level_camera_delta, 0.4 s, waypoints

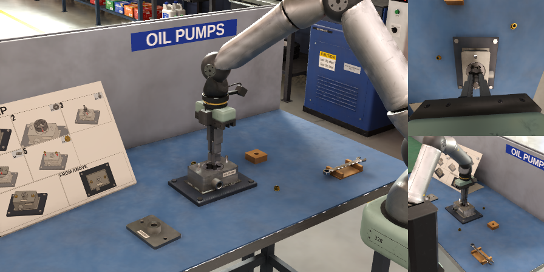R 35 617 1362, 0 100 0, 66 0 -75, 13. Base. Camera 734, 0 39 92, 100 -1 0

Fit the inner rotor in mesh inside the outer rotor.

R500516501500499500487 B500500500
